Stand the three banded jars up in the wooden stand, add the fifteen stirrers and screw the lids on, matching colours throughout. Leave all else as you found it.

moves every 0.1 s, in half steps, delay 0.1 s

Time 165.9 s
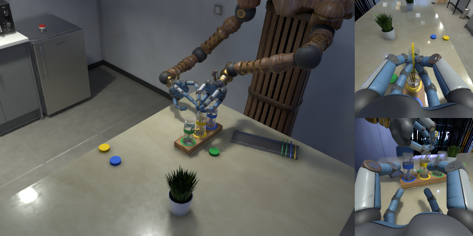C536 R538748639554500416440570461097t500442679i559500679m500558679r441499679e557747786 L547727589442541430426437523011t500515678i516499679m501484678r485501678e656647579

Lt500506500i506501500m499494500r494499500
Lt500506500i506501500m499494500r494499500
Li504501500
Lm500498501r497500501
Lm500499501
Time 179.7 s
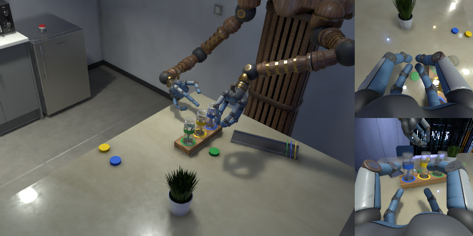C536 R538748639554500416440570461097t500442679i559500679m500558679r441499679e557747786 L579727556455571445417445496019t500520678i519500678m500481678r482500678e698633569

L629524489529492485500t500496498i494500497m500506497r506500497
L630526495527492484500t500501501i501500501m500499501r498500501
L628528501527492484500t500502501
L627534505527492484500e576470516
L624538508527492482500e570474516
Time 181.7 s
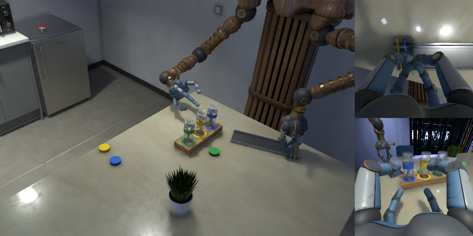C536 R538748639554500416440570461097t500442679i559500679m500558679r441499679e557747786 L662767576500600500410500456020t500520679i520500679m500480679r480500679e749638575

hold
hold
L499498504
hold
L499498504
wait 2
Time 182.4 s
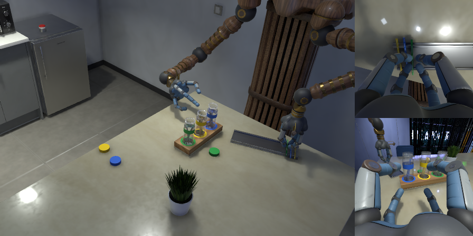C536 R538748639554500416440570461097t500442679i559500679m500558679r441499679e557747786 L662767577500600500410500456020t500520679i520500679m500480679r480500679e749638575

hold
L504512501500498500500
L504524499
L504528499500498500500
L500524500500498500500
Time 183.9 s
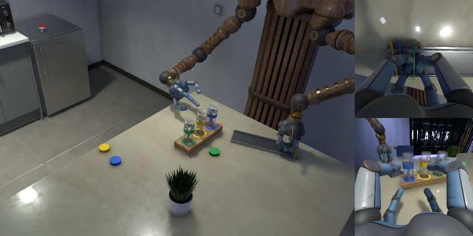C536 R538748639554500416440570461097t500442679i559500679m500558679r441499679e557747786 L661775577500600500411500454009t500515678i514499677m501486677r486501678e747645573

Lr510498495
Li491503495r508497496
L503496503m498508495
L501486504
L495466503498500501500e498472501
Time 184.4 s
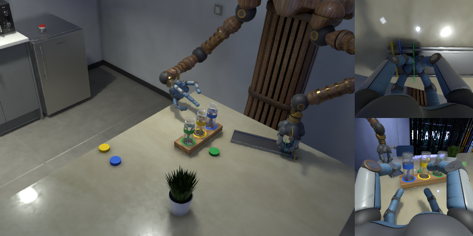C536 R538748639554500416440570461097t500442679i559500679m500558679r441499679e557747786 L661773577500600500411500454008t500515677i513499677m501487677r487502677e747644573

L489440501493502504500e502454507
L477416502487506509500e507442512
L460398504484508512500i491504495m497508496r508496495e502436515
L442392501479508515500e491438512
L423398500477508517500e476448506
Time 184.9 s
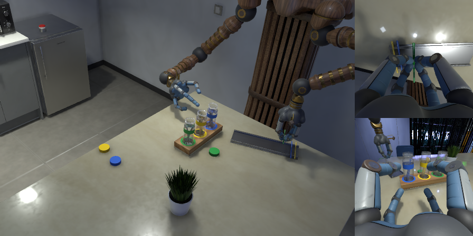C536 R538748639554500416440570461097t500442679i559500679m500558679r441499679e557747786 L652751576490599487409486460008t500514677i513499677m501487677r487501677e748628577

L407408498477510517500
L397420500477510517500i491505495e457506484
L388428500475508516500e449526474
L385436497475508518500
L381442497475510518500
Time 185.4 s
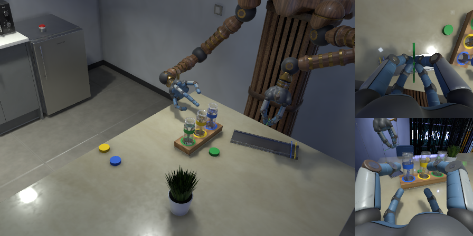C536 R538748639554500416440570461097t500442679i559500679m500558679r441499679e557747786 L623730574474591468410465473008t500515677i513499677m501487677r487501677e735626573

L378448499473508516500
L374452498473508516500t500493496i491506495m496508496r508495496
L372458497473508516500
L372462497471508515500
L372468497471508515500
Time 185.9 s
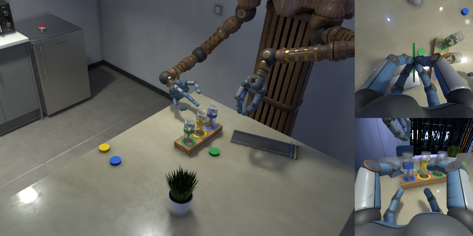C536 R538748639554500416440570461097t500442679i559500679m500558679r441499679e557747786 L587717573460576450415449491008t500514677i513499677m501487677r487501677e706627570

L372472497471506515500
L371476495471506515500
L371482495471506515500
L371488497471506515500i491507495m495508495e382532525
L379496497474506514500
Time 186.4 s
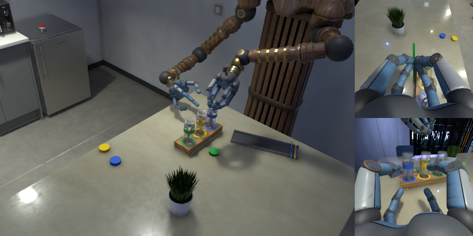C536 R538748639554500416440570461097t500442679i559500679m500558679r441499679e557747786 L551710571448556435422438510008t500514677i513499677m501487677r487501677e675633573

L393504497474506512500
L419510495479504509500
L449512497486502507500
L476508498493502504500
hold
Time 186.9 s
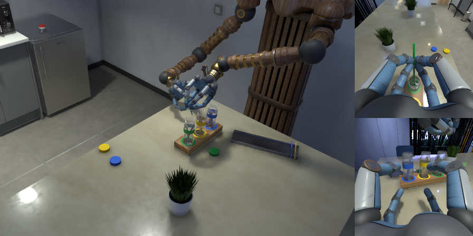C536 R538748639554500416440570461097t500442679i559500679m500558679r441499679e557747786 L530712570443541429426436522008t500515677i513500677m501487677r487501677e658641579

L502500499
hold
Lt501493496i491507495m495507496r508494495
hold
hold
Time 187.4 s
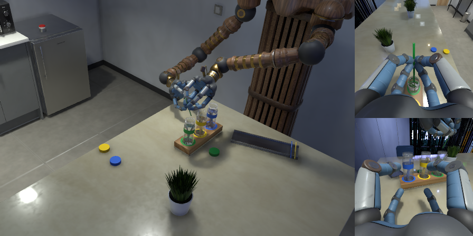C536 R538748639554500416440570461097t500442679i559500679m500558679r441499679e557747786 L530712570442541429427436522008t500514677i513500677m501487677r487501677e658641579

L507498498
hold
hold
hold
hold
L501506498
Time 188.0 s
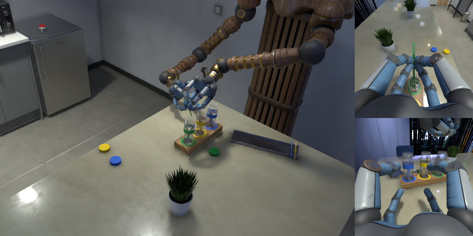C536 R538748639554500416440570461097t500442679i559500679m500558679r441499679e557747786 L530712569442541429427436522008t500514677i513500677m501487677r487501677e658641579

L498514493
L499528496t501492495m494507496r508494496
L502540501
L508550508
L515550514t501495497i493504496m496506497r506496497
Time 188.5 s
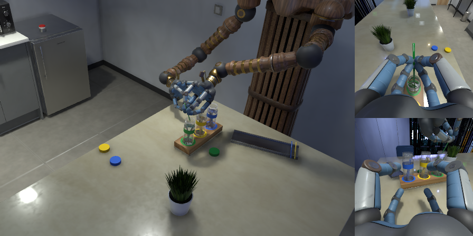C536 R538748639554500416440570461097t500442679i559500679m500558679r441499679e557747786 L530722570442541429427436522008t500514677i513499677m501486677r486501677e656647579

L515538514t500498499i498502499m498502499r502498499
L512522509t500501500i501500500m500499500r499500500
L509510504t500501500i501501500m500499500r499500500
Lt500502500i502501500m500498500r498500500
Lt500502500i502501500m499498500r497499500
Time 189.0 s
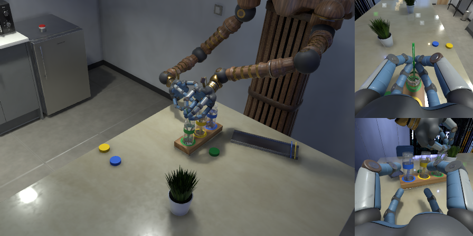C536 R538748639554500416440570461097t500442679i559500679m500558679r441499679e557747786 L532727571442541429427436522012t500516677i515499677m501485678r485502678e656652579

Lt500504500i504501500m499496500r496499500
hold
Lt500502500i503500500m500497500r497500500
Lt500501501i503500501m500497501r497500501
Lt500502501i503501501m500497501r497499501
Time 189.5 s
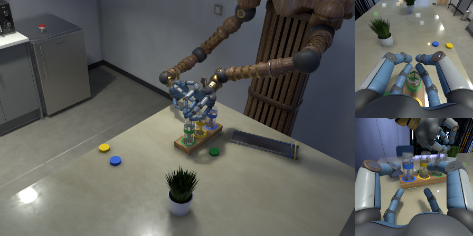C536 R538748639554500416440570461097t500442679i559500679m500558679r441499679e557747786 L532727571442541429427436522020t500520677i520499677m500480678r480501678e656652579

Lt500502501
Li502500501m500498501
hold
Lr499500500
L506494500i501500500
L512486501
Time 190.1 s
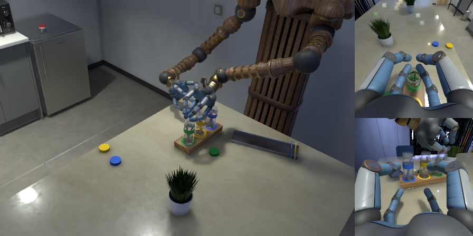C536 R538748639554500416440570461097t500442679i559500679m500558679r441499679e557747786 L532727571442541429427436522025t500522678i522500679m500478679r478500678e656651579

L527480493504498499500i498500500m500502500r501500500
L545476479509498496500t500496498i494500497m500506497r506500497e540468484
L567480464514498493500t500500501i499500500m500501500r501500500
L592486450521496491500t500497499i496500498m500504498r504500498
L611494447525494490500t500495497i493500496m500508496r507500496
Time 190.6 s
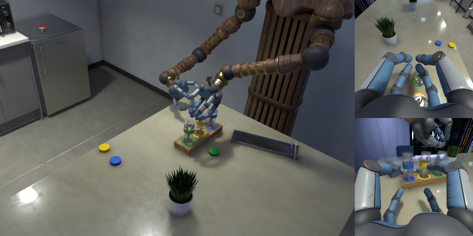C536 R538748639554500416440570461097t500442679i559500679m500558679r441499679e557747786 L543723566445549432424437516020t500521678i519500678m500481678r480500677e671643573

L624504452528494489500t500499500i501500501m500499501r498500501
L628510463528494489500t500499500i499500500m500502500r501500500
L629514472528494487500t500497499i495500498m500505498r504500498
L632518479528494487500t500502501i503500502m500496502r498500502
L632522485528494487500t500503502e605464503
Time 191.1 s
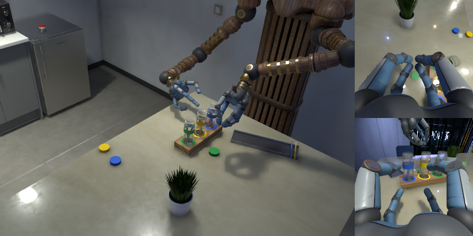C536 R538748639554500416440570461097t500442679i559500679m500558679r441499679e557747786 L577726556455570444417444496010t500516676i514500675m500487676r485500675e704634568

L633524490527492484500
L632528495527492484500
L630532501527492484500
L629534505527492484500
L627538511527490484500
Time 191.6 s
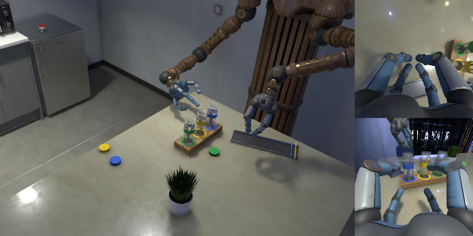C536 R538748639554500416440570461097t500442679i559500679m500558679r441499679e557747786 L613734554468586461412458478021t500520679i520500679m500480679r480500678e730625572

L624544516527490484500
L621550521527490484500
L619554527525492482500e550500515
L613560534525492482500e536508512
L603566542525490482500e528518505
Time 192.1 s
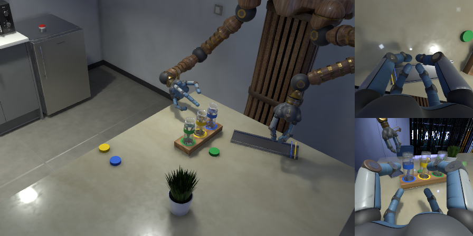C536 R538748639554500416440570461097t500442679i559500679m500558679r441499679e557747786 L649750562486597483410480462021t500520679i520500679m500480679r480500678e747625578

L589570546523490483500
L572566548519492484500
L553554541516494486500
L532536529511496490500
L516522519505498495500
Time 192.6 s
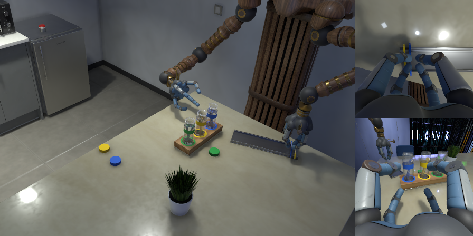C536 R538748639554500416440570461097t500442679i559500679m500558679r441499679e557747786 L666765572498600498411497454021t500520679i520500679m500480679r480500678e752633577

hold
L501500504501500498500
hold
hold
hold
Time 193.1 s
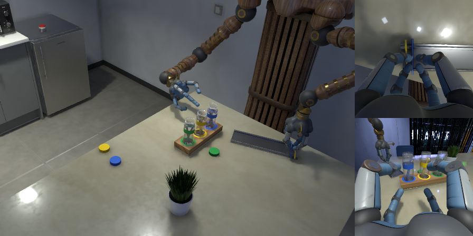C536 R538748639554500416440570461097t500442679i559500679m500558679r441499679e557747786 L667767574500600500412500453021t500520679i520500679m500480679r480500678e751634577

hold
L499498504
hold
hold
hold
L501512502
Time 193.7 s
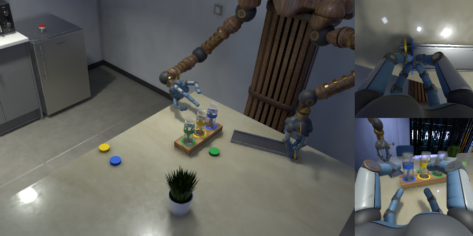C536 R538748639554500416440570461097t500442679i559500679m500558679r441499679e557747786 L667767574500600500411500453021t500520679i520500679m500480679r480500678e751634577

L504524501
L504528501
L499524502e488516491
L488512505
L481504508
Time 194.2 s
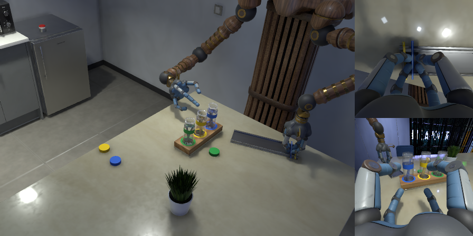C536 R538748639554500416440570461097t500442679i559500679m500558679r441499679e557746786 L666773574500600500411500453021t500520679i520500679m500480679r480500678e749638575

L490504508
L501506502t500497500i498500500m500503500r502500500
L506508500t500495500i495500500m500505500r504500500
L504506501t500495500m500505500
L501504502t500498499i497500499m500504499r503500499
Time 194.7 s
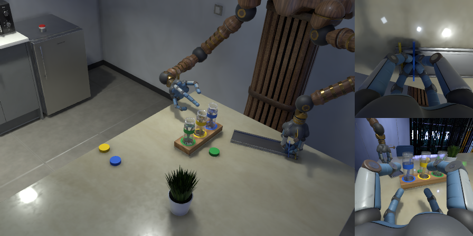C536 R538748639554500416440570461097t500442679i559500679m500558679r441499679e557746786 L666775574500600500412500453013t500516679i517500679m500483679r483500679e748640574

Lt500495497i492500496m500509496r508500496
L500504500t500491495i488501493m500513493r512500493
hold
Li490502494m498510494r509498495
L499492502i490503494
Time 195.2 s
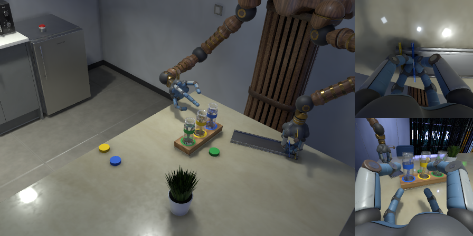C536 R538748639554500416440570461097t500442679i559500679m500558679r441499679e557746786 L666775574500600500412500453007t500513677i514498677m501487677r487502676e748640574

L496480499498502501500r507497496
L486460492495504505500i491504494r507496496
L473440487490504508500
L453422481484506512500e494452509
L436412477479508515500e483448508
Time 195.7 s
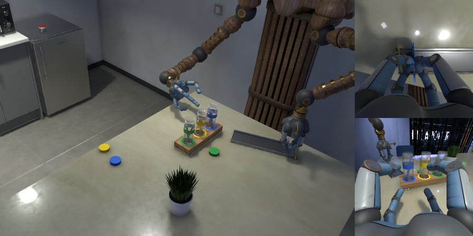C536 R538748639554500416440570461097t500442679i559500679m500558679r441499679e557747786 L659763571494600492410491457007t500513677i514498677m501487677r487502676e749632576

L418410481475510516500i490505495m497509495r507495496
L406416488475510518500
L397422498475510518500
L391428504472510520500
L389434514470510519500
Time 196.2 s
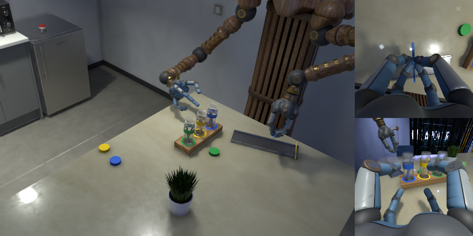C536 R538748639554500416440570461097t500442679i559500679m500558679r441499679e557747786 L629738567475591468410466472007t500513678i514499677m501487677r487501676e739623575

L387440522471510517500i490506495m496509495r507495496
L385446530471510517500
L385450538471508517500
L385454544471508517500
L385456550469508517500
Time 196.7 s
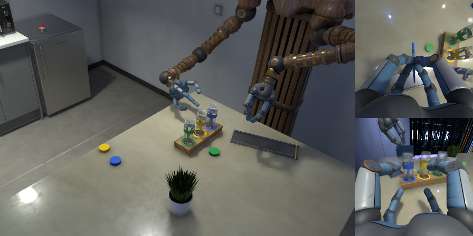C536 R538748639554500416440570461097t500442679i559500679m500558679r441499679e557747786 L600725574460577450415449489007t500514678i514499677m501487677r487502676e714626570

L390462558469508517500t501493496i490507494r507494496
L394464565469508515500
L402470575469506515500
L409474586469506515500
L426480586470506513500
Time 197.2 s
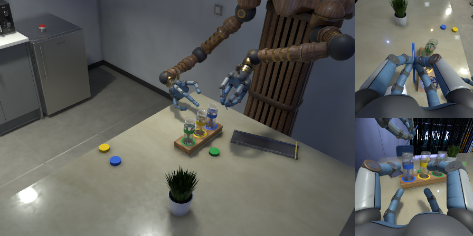C536 R538748639554500416440570461097t500442679i559500679m500558679r441499679e557747786 L570715592447554435423438511007t500513678i514499677m501487677r487501676e676632574

L446484581475504510500t501493496i490508494m495509495r507493497
L469490562483502508500
L486494538490502506500
L498498516493502502500
L503500503498500501500e488498507
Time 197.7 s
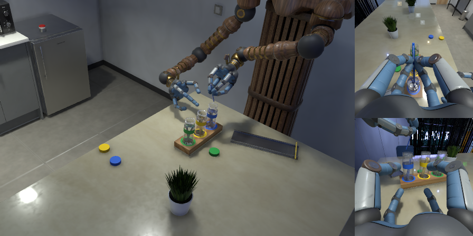C536 R538748639554500416440570461097t500442679i559500679m500558679r441499679e557747786 L561713606443540429427436522007t500514678i514499677m501487677r487501677e656636581

hold
Lt501494496i491508494m494508495
hold
hold
Lt501493496r508492495
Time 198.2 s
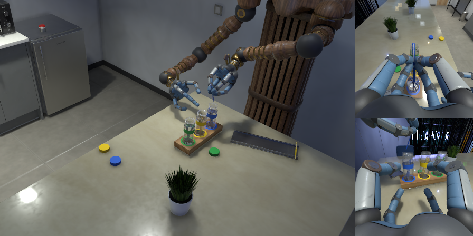C536 R538748639554500416440570461097t500442679i559500679m500558679r441499679e557747786 L561713606443541429427435522007t500514677i514499677m501487677r487501677e655635582

L506498500
hold
L504498499
hold
hold
L499504496
